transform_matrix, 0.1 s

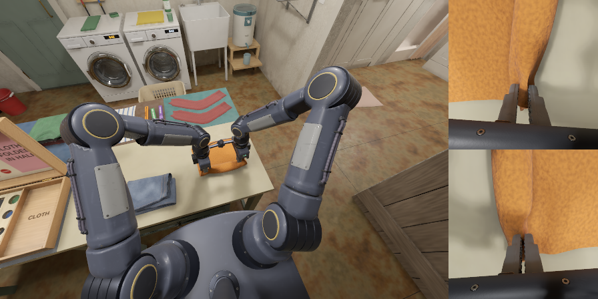R 416 -206 866, -7 0 -100, 100 0 -7, 4. L 413 -33 866, -7 0 -100, -100 -1 7, 13. Base. Head -16 56. Camera 42 -21 1555, 54 -16 -83, -28 -96 0
right matrix: 0.000 0.998 -0.066 0.416 1.000 0.000 -0.001 -0.206 -0.001 -0.066 -0.998 0.866; gripper: 0.004
left matrix: 0.010 -0.998 -0.068 0.413 -1.000 -0.010 0.002 -0.033 -0.003 0.068 -0.998 0.866; gripper: 0.013
base: 0.000 0.000 0.000
head: -0.282 0.971

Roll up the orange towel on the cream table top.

right matrix: -0.001 0.978 -0.209 0.421 1.000 0.000 -0.005 -0.206 -0.005 -0.209 -0.978 0.868
left matrix: 0.008 -0.979 -0.205 0.419 -1.000 -0.008 -0.001 -0.033 -0.001 0.205 -0.979 0.868; gripper: 0.009
